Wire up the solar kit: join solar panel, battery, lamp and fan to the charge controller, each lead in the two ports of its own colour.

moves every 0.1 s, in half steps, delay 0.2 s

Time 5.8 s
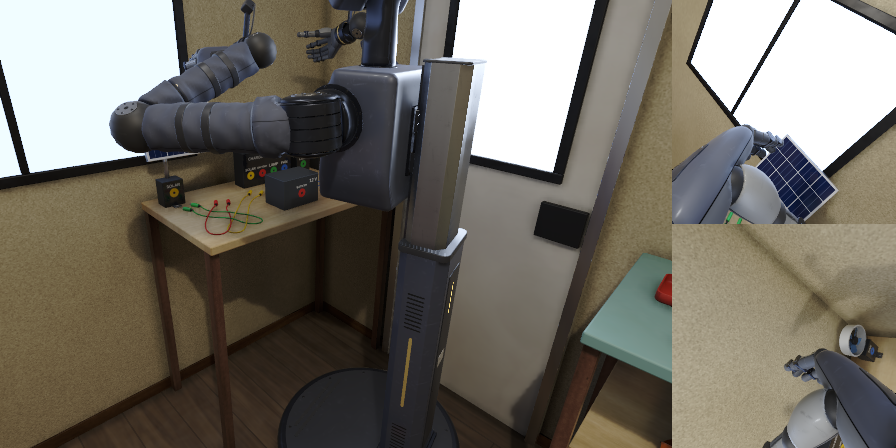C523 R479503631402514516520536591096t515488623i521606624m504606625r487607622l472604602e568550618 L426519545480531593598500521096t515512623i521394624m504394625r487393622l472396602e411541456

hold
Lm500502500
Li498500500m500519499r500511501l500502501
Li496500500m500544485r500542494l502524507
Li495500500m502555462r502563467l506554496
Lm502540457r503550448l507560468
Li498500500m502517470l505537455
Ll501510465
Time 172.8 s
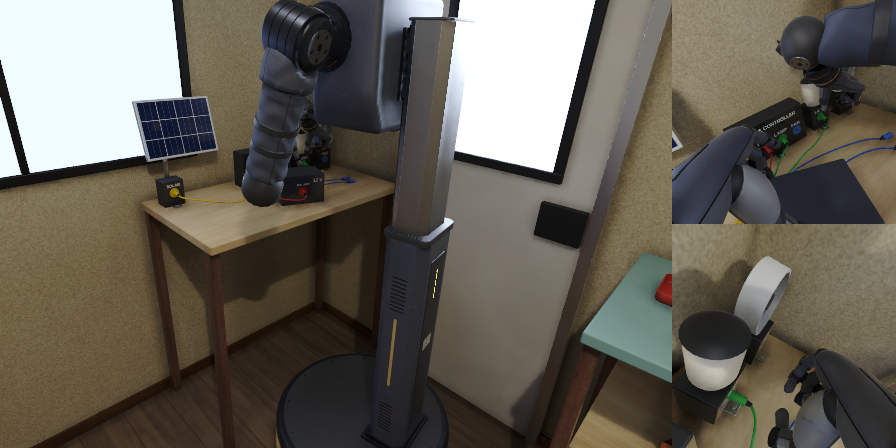C523 R486603661486598515571500570010t517529606i517565608m507543574r490541566l478539559e552558614 L470590598527589536549520415072t515512623i515394623m506456574r490460567l479461560e464577483

R539520439494500502500 L470508441497484497500t500484496i500516495e501510447
R549516425492500503500 L463508428497480497500t500489489i501513484e485506435
R554520415491500503500 L458510417497476497500t501489485i501511486e479500425
R552524409489500504500 L454510414497474497500t501489487i501510490e503502421
R545530407489498504500 L452512413495474497500t501487493i501510497e523504423
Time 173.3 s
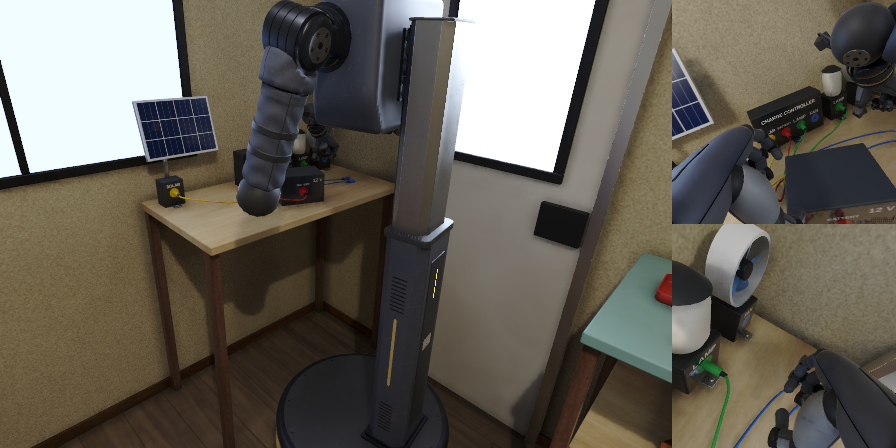C523 R495608647484598510571504570010t517529606i517565608m507543574r490541566l478539559e562561610 L463591585524589538560517422037t516490616i516420614m506456574r490460567l479461560e463579473

R542534406489498504500 L452512413495474497500t500490497i501511499e523500425
R538536405488498502500 L451512411495474497500t501490499i501505500e517496425
R533536403488498502500 L451512411494474496500t500496500i500501500e515490425
R530536401489496504500 L452514413496474495500t500498499i501506498m500500499r500500498l500500499e515486425
R532532401489496504500 L452512413497472497500t500503500i500502500m500500501r500500499l501500500e516482427
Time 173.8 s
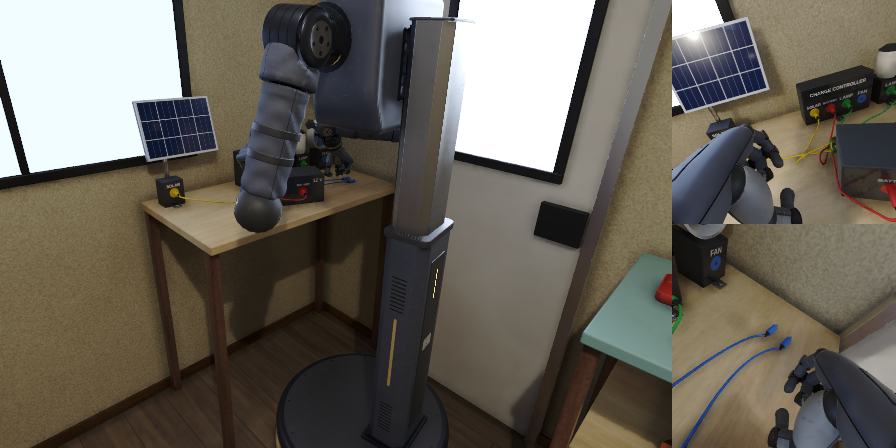C523 R506615624481598501570513570010t517529606i517565608m507543574r490541566l478539559e576564601 L451594564517590540576513436015t517475606i517433608m506456574r490460567l479461560e466579452

R534530400489494504500 L454512412495472497500t501499500m500500501
R534526400491494503500e536502463 L454510414495474497500t501491497i501508497m500500499r500499499l500500499
R534524400489494504500e535500465 L456510420495476497500t500498500i500500501m499500500r500500501l500500501
R534522400489494504500e534498463 L461510429497478497500i500498501m500500501r500500501l500500501
R534522400489494504500e534498461 L470508442497484497500t500503502m500500501
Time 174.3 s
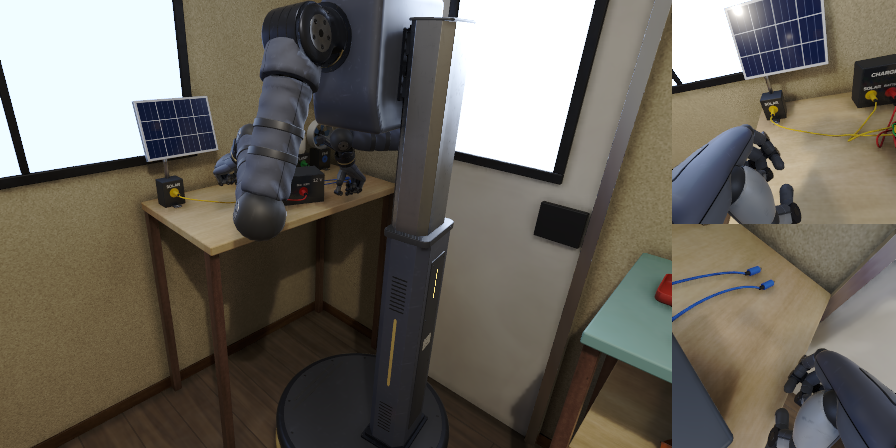C523 R515624594478597490566522572010t517529606i517565608m507543574r490541566l478539559e587566590 L437597538510591540591508459006t518469605i518439606m506456573r490460565l479461559e470574433

R536520399489492504500e532496462 L478506459497488499500
R538520399488492502500e532492464 L489504478
R539520401489492504500e530492463
R537524403489490504500e530490465
R537530403489490504500e527492466
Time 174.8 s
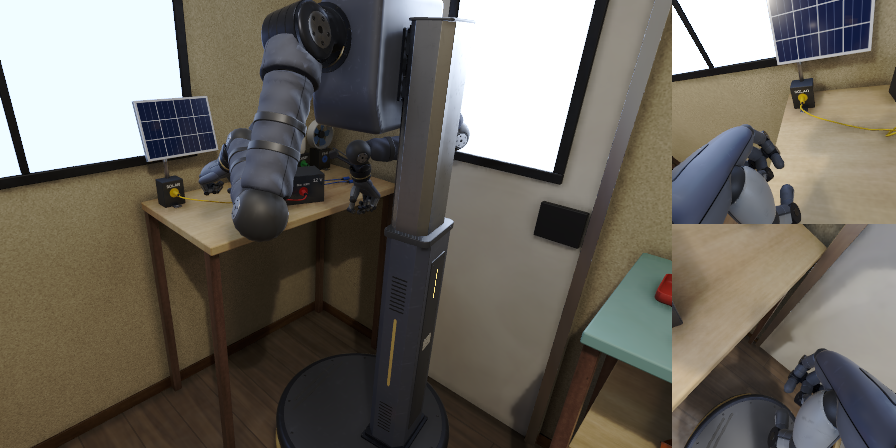C523 R524630567476595478561532573010t517529606i517565608m507543574r490541566l478539559e596565581 L431598527507592539595506469010t518471607i518435608m506456574r490460566l479461560e472569423

R537540408489490504500e521492468
R535556417487490504500e516496472
R527574436487488504500e504502482
R519590456489488504500e492510490
R508600480489488506500e481516500
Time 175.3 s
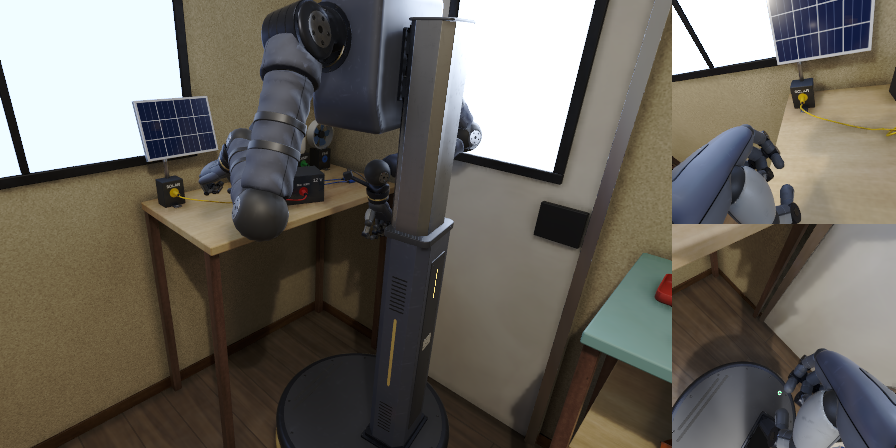C523 R533639544475591468553541574010t517529606i517565608m507543574r490541566l478539559e602563571 L431599527507592539595506469010t518471607i518435608m506456574r490460566l479461560e472569423

R502606499487488504500e471518508
R496608514487486504500e464522512
R492606522489486504500e456524513
R490604527489486506500e449528513 L500500500
R489602531489486506500
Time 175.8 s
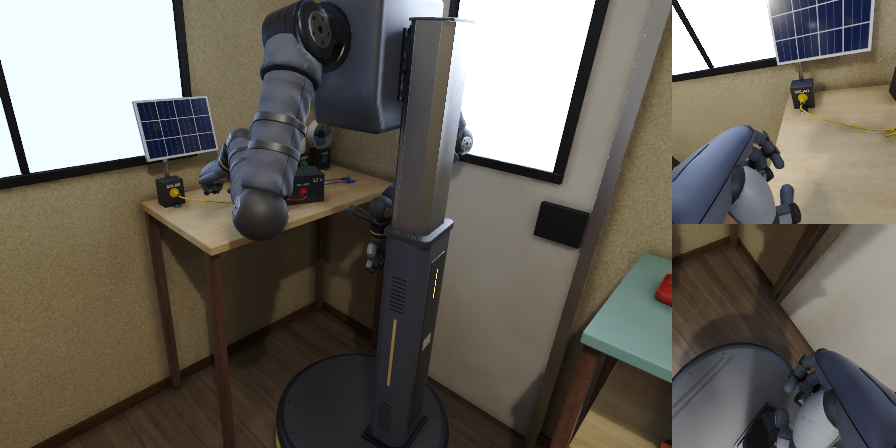C523 R535665539475586455542551575010t517529606i517565608m507543574r490541566l478539559e596567571 L431598527507592539595506469010t518471607i518435608m506456574r490460566l479461560e472569423

R492600528489484504500
R497592524489486504500
R503576516491488503500
R507556508494490502500
R505530503
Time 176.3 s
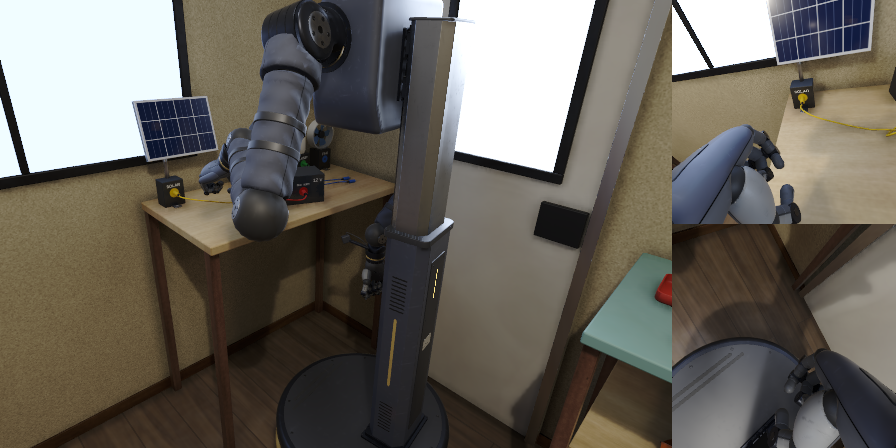C523 R533694546478579442529562573010t517529606i517565608m507543574r490541566l478539559e581575572 L431599527507592539595506469010t518471607i518435608m506456574r490460566l479461560e472569423

R504510501
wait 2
R500500500
hold
B496500500
B484500500
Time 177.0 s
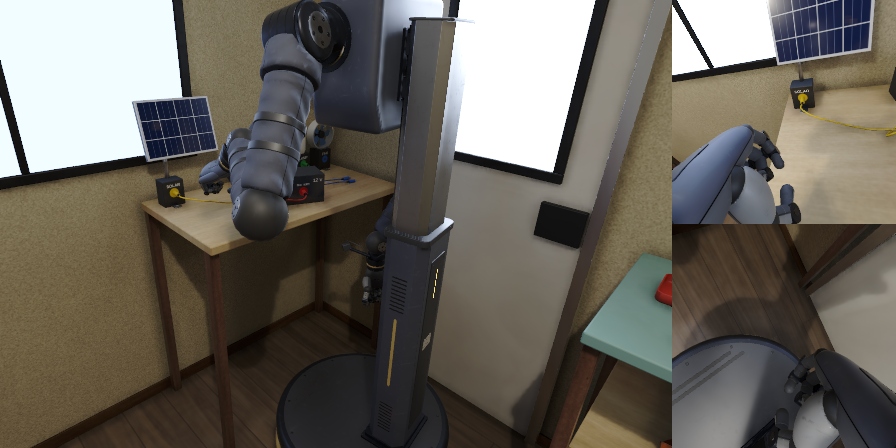C523 R534700546480578440526563573010t517529606i517565608m507543574r490541566l478539559e575578571 L431599527507592539595506469010t518471607i518435608m506456574r490460566l479461560e472569423

B468500500
R505498496501500502500 B455500500
R505498496 B448500501
R504500499 B449500501
B458500500
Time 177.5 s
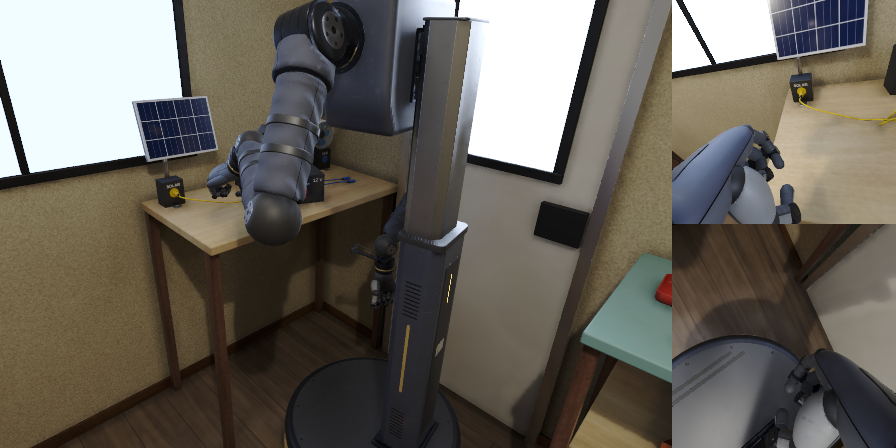C523 R543700539480577440526563573010t517529606i517565608m507543574r490541566l478539559e584578564 L440599521507592539595505469010t518471607i518435608m506456574r490460566l479461560e482569416

B473500500
B489500499
B498500495
B501500486
B501500476
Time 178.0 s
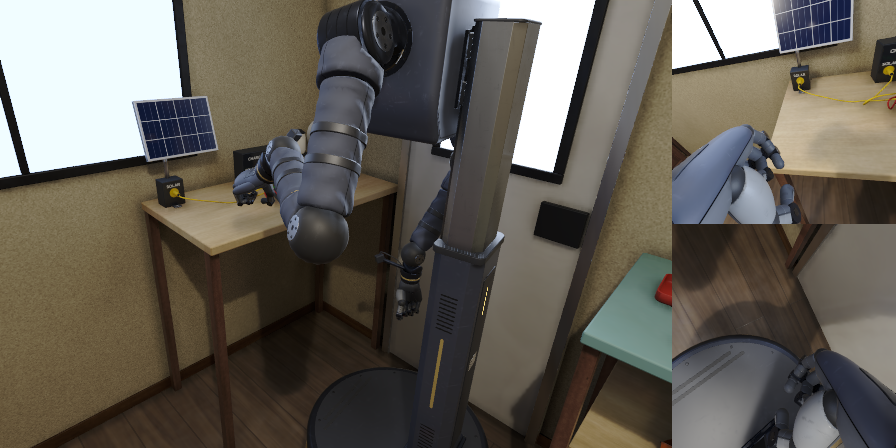C523 R559700528479578440526563573010t517529606i517565608m507543574r490541566l478539559e599578553 L456598509507592539595506469010t518471607i518435608m506456574r490460566l479461560e497569405

B500500466
B500500457
L501500502 B500500449
B500500442
B500500436
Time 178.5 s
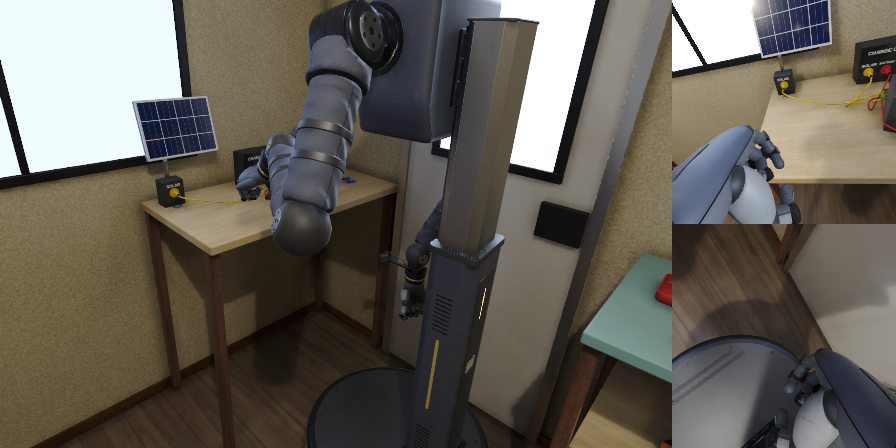C523 R562700528475578442532563571010t517529606i517565608m507543574r490541566l478539559e605578548 L458598517510592539592506462010t518471607i518435608m506456574r490460566l479461560e489569411

B500500430
B500500425
L501500502 B500500421
B500500419
B500500417
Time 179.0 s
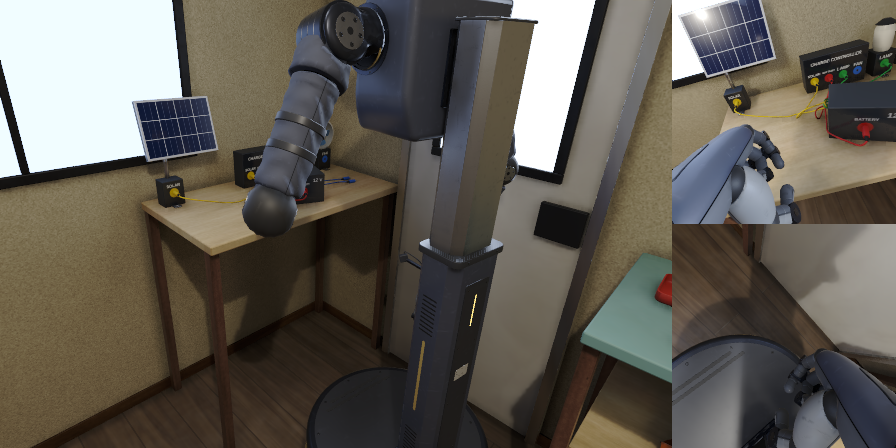C523 R573700525461578450549563560010t517529606i517565608m507543574r490541566l478539559e620578535 L470599542520592535579506439010t518471607i518435608m506456574r490460566l479461560e474569430

B500500416
B500500417
B500500419
B500500422
B500500425
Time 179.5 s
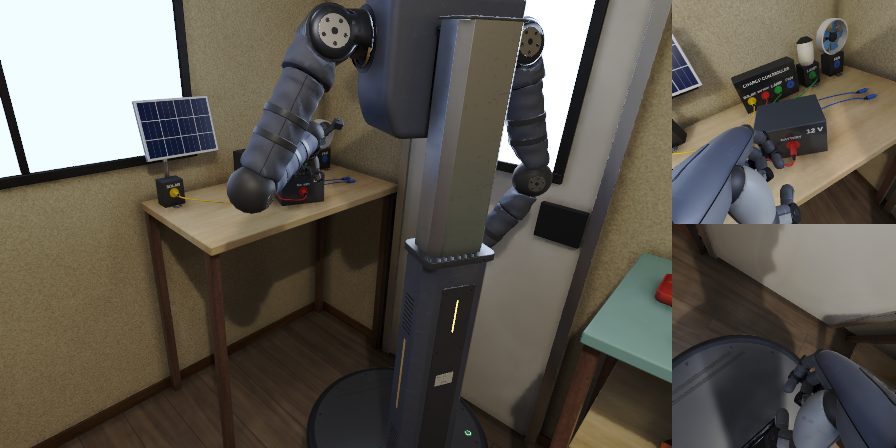C523 R585700518448578464565563543010t517529606i517565608m507543574r490541566l478539559e632578513 L492599565529592527557506418010t518471607i518435608m506456574r490460566l479461560e462569457

B500500431
B500500437
B500500444
B500500451
L498500499 B500500459
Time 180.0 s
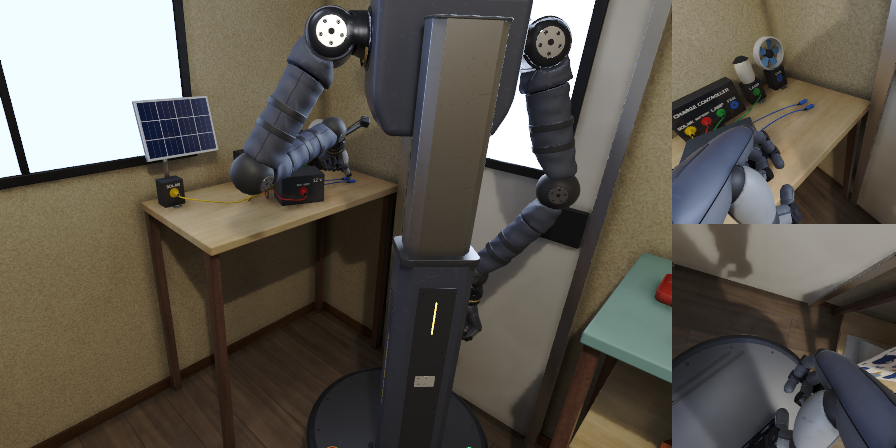C523 R594700509440578479574563524010t517529606i517565608m507543574r490541566l478539559e638578492 L516599580535592518533506406010t518471607i518435608m506456574r490460566l479461560e459569483

B500500468
B500500478
B500500488
L498500500 B503500496
B514500500
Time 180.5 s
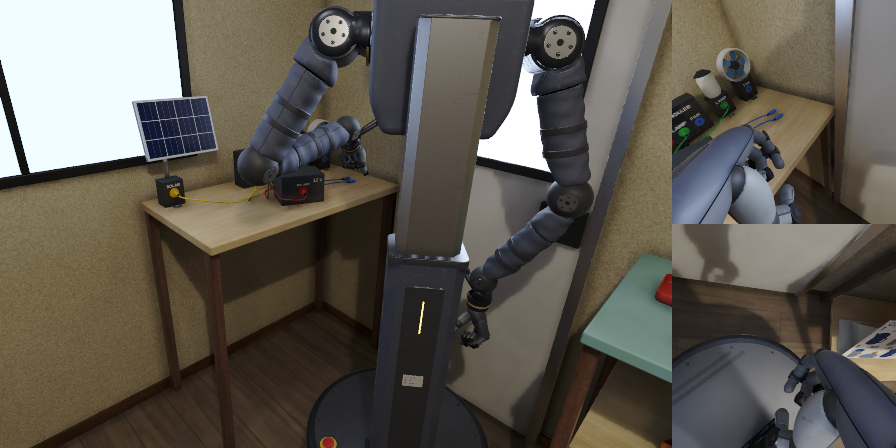C523 R597700504438578488576563514010t517529606i517565608m507543574r490541566l478539559e638578481 L529599584537592513520506402010t518471607i518435608m506456574r490460566l479461560e460569497

B529500500
B543500500
L502504511 B549500500
B546500500
B535500500
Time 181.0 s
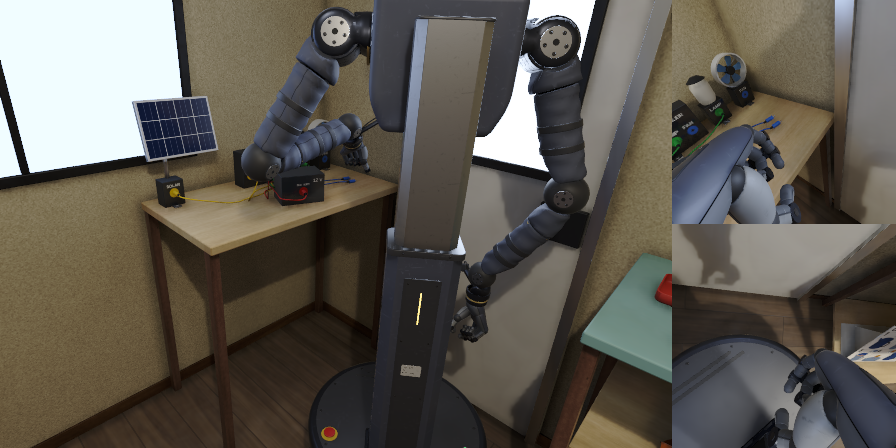C523 R598700514438578489577563513010t517529606i517565608m507543574r490541566l478539559e639578491 L531598594538592513519506402010t518471607i518435608m506456574r490460566l479461560e461569508

B519500500
hold
hold
L499498496
hold
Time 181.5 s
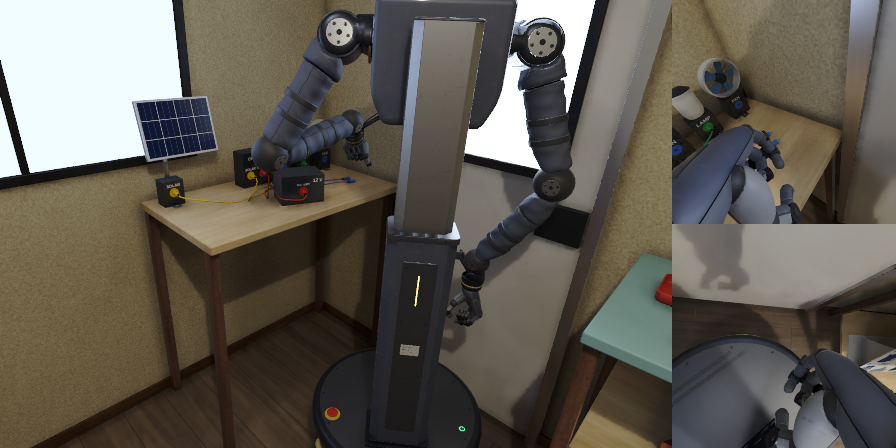C523 R600700530438577488576563513010t517529606i517565608m507543574r490541566l478539559e641578506 L534599611538592513519506402010t518471607i518435608m506456574r490460566l479461560e463569524

hold
hold
hold
L495506513500496500500
L490516533498490500500
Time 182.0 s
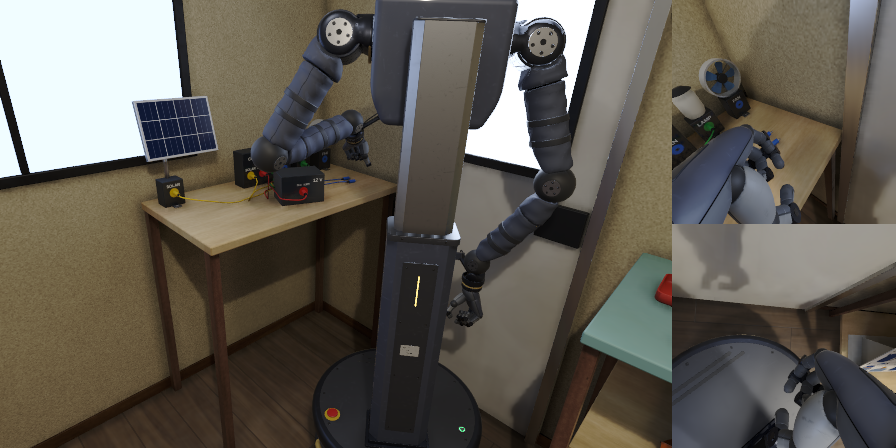C523 R600700529438578488576563513010t517529606i517565608m507543574r490541566l478539559e641578506 L533599610538592513519506402010t518471607i518435608m506456574r490460566l479461560e463569523

L484524552498486502500
L482530564496482501500
L478536571496478501500
L475538577495478503500
L475538581495476503500e537516552
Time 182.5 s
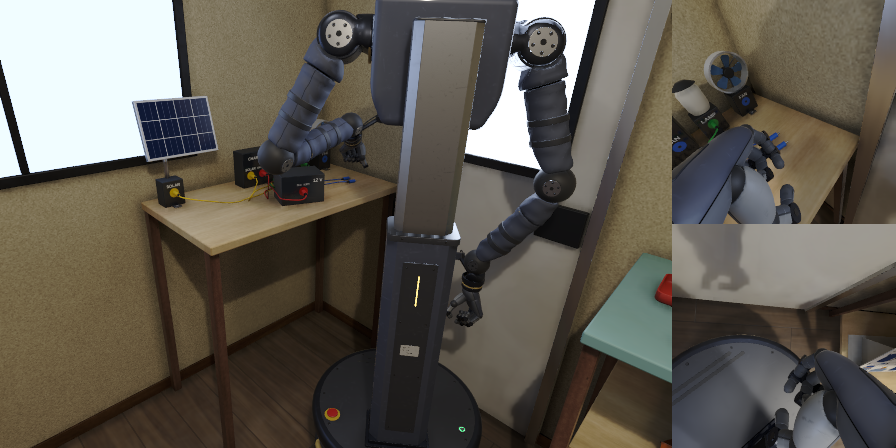C523 R600700529438578489576563513010t517529606i517565608m507543574r490541566l478539559e641578506 L530603620536592515528504404010t518471607i518435608m506456574r490460566l479461560e467572528

L477538579496476501500
L478536571498478502500
L480530563498482502500
L484524550498486502500
L489516537500490502500
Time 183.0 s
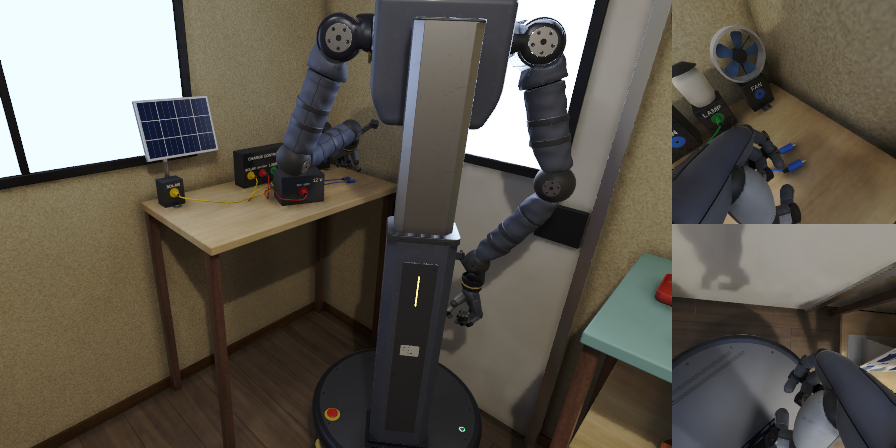C523 R600700529438578489577563513010t517529606i517565608m507543574r490541566l478539559e641577506 L524614640531593518548501412010t518471607i518435608m506456574r490460566l479461560e478577541

L495508517500494502500
hold
L500500500
hold
L500502500
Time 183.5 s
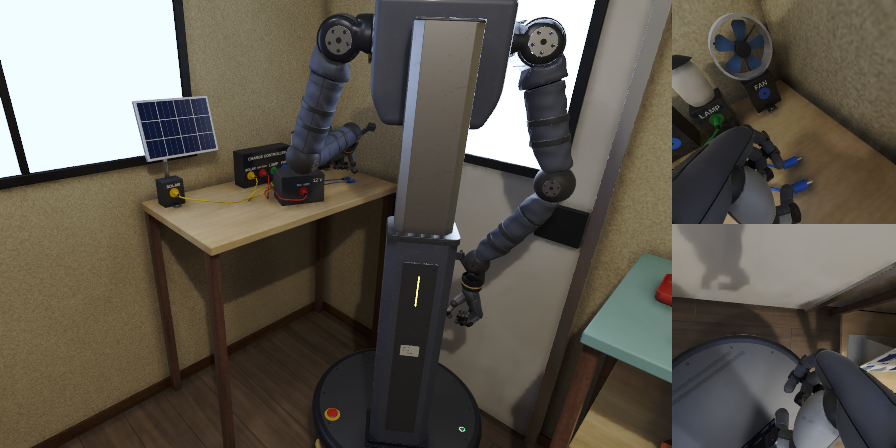C523 R600700529438578489576563513010t517529606i517565608m507543574r490541566l478539559e641577506 L521618648529594518554500416010t518471607i518435608m506456574r490460566l479461560e482577547

L502516502
L506530503
L507542503500502500500
L507546503
L504540503500502500500
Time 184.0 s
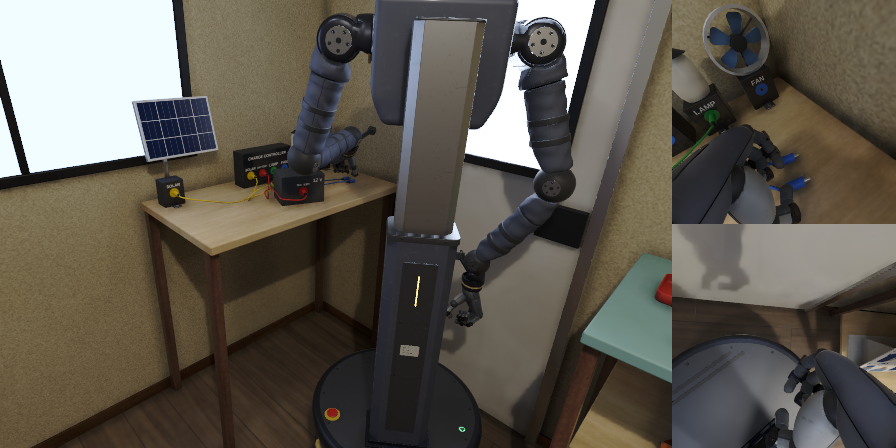C523 R600700529438578489576563513010t517529606i517565608m507543574r490541566l478539559e641577506 L522622649529594518554500416010t518471607i518435608m506456574r490460566l479461560e483578547

L502528500
L500516500e496500501
hold
hold
hold
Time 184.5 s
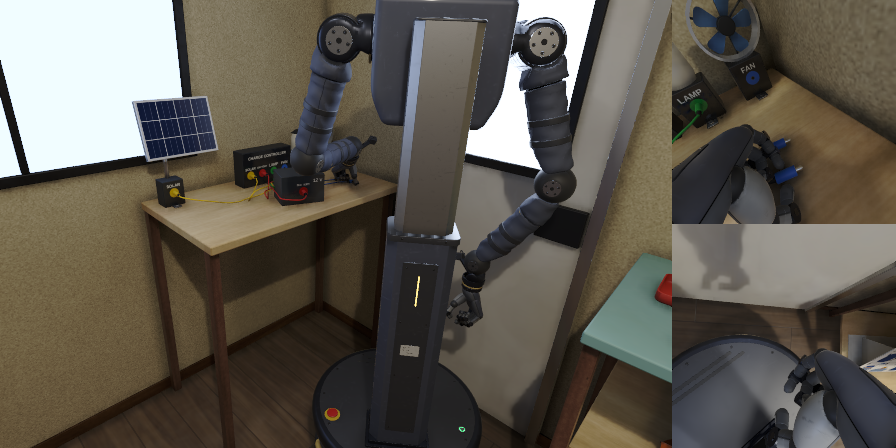C523 R600700529438578489576563513010t517529606i517565608m507543574r490541566l478539559e641578506 L523629649529594518553500415010t518471607i518435607m506457574r490460566l479461560e485578547

hold
L498504500t499495500i500505500
L500506500
L498508500i500505500
L498510500t500498500i501505500
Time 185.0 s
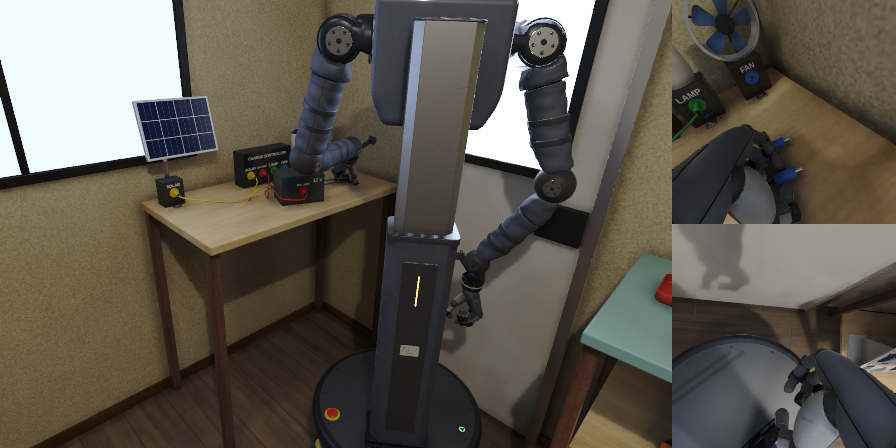C523 R600700529438578489576563513010t517529606i517565608m507543574r490541566l478539559e641578506 L523629649529594518553500415007t518469606i518437608m506457574r490460566l479461560e485578547

Li501505500
Lt500502500i500501500
Lt500492496i501508495m500500498r500500498l500500498
L500506498t502481489i504517488m500500497r500500497
L501486496500496500500t503474484i505522483m500500497r500500497l501500497
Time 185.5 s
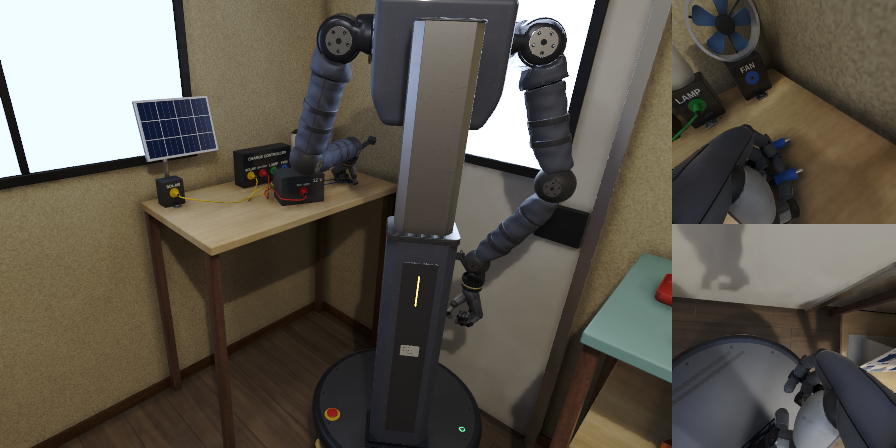C523 R600700529438578489576563513010t517529606i517565608m507543574r490541566l478539559e641578506 L523630650529594519553500415003t518467605i519442607m506457574r490460566l479461560e485578548

L497464495500490500500i505521484m500500497r500500497
L489450492502480500500t503476485i505522485m500500497r500500497l501499497
L480448486502470502500t502480488i504519488m500500497r500500497
L467454482502464502500t502485491i504516490m500500497r500500497l500500498
L452460483502460502500t502485491i503516490m500500497r500499497l500500498e513504484
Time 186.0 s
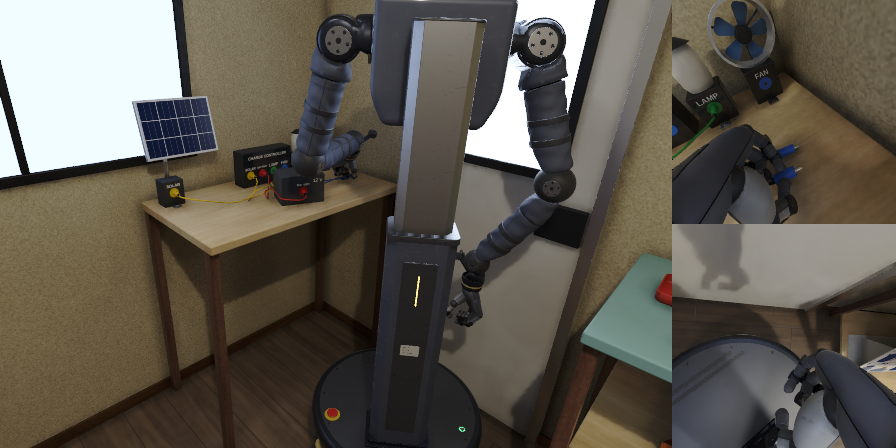C523 R600700529438578489576563513010t517529606i517565608m507543574r490541566l478539559e641578506 L522624649527594521559501420000t518464605i519443607m506457570r490460562l479461556e486579546

L445466488502460500500t502482489i504518489m500500497l500499498
L441470491500460500500t503480486i505520486m500500497r500499497l500499498
L443472491500460502500t503480487m500500497l500499498e505500505
L442472493500460502500m500499498r500499498e487496516
L440472495502462502500l500499499e488496518
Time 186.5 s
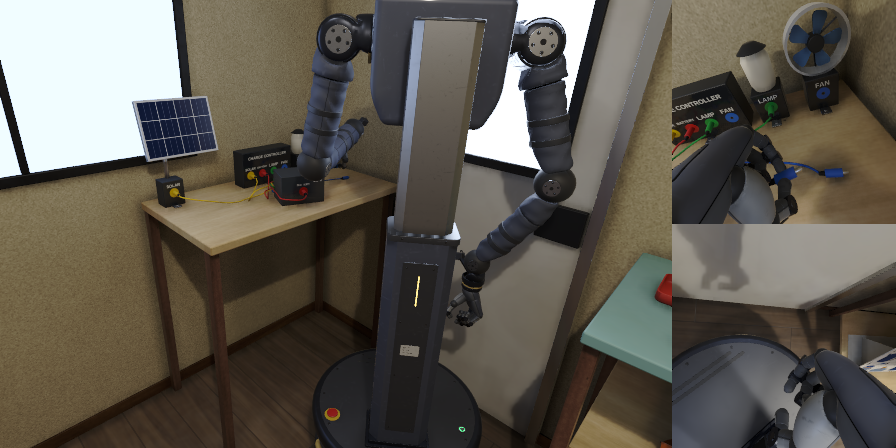C523 R600700529438578489577563513010t517529606i517565608m507543574r490541566l478539559e641578506 L509613645518594530584502445000t518464605i519443607m506456565r490459558l478459553e491580542

L440474495502462502500t502484490i504516490m500499498r500499499l500499499e501498514
L440472493500460502500t501488493i502512493m500499498l500499499e509498516
L440472493500460502500t501489494m500499499r499499499
L442474493500462502500i501512493m500500501r499498499
L440474493500462502500
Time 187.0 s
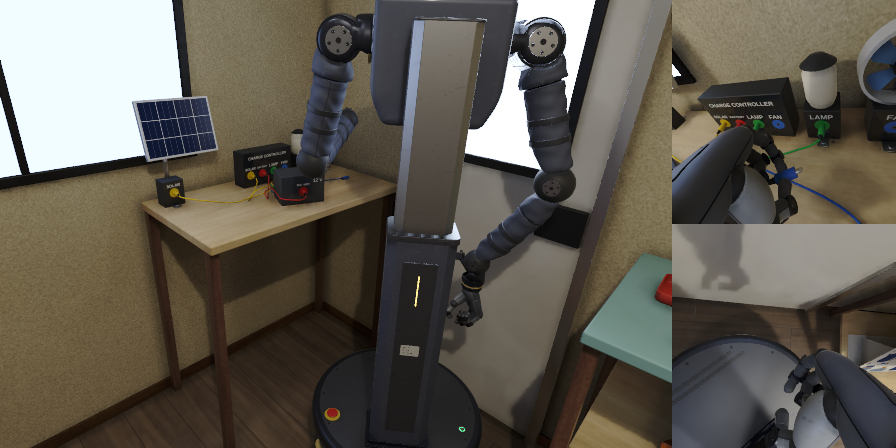C523 R600700529438578489577563513010t517529606i517565608m507543574r490541566l478539559e641577506 L493606643504594535598504478000t518464605i520443607m506455561r490458556l478458551e490579546

L438474492500460502500
L438478494500460502500
L438484494500460500500t504488493r500500501
L440494497500460500500e498492532
L458520506500460502500
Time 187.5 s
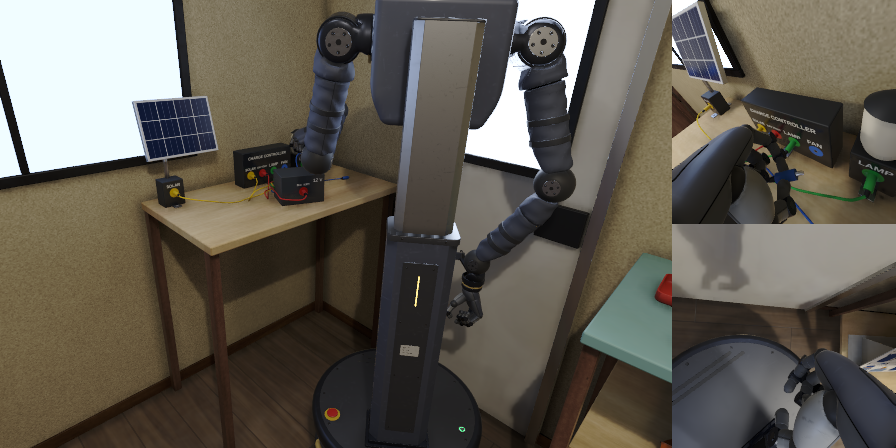C523 R600700529438578489576563513010t517529606i517565608m507543574r490541566l478539559e641577506 L476599641490594534599505514000t516465606i522444607m506455562r490457555l478458550e492579552

L481544515500462502500
L505554519500464500500t504486492i500513492
L517550519502466502500t503483490i500515490
L515540515500472502500t503486492i501512493
L508528510500480500500t502488493i502511494
